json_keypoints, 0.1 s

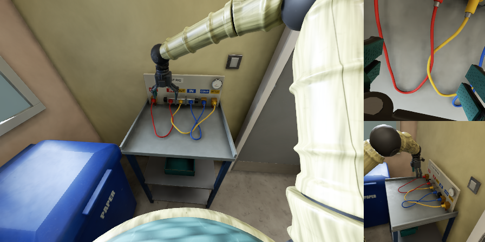R 780 41 176, 13 -2 -99, -14 -99 0, 112. Base. Head -4 40. Camera 134 -6 532, 76 -5 -65, -7 -100 0
{"arm": {"points": [764.3, 43.0, 295.0, 788.9, 106.2, 176.1, 770.3, -24.2, 175.9]}, "base": [0.0, 0.0, 0.000], "head": [-0.072, 0.704]}

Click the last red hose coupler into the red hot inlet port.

{"arm": {"points": [761.4, 44.0, 297.9, 785.2, 107.3, 178.8, 766.6, -23.2, 178.7]}, "base": [0.2, 0.0, 0.000], "head": [-0.069, 0.703]}
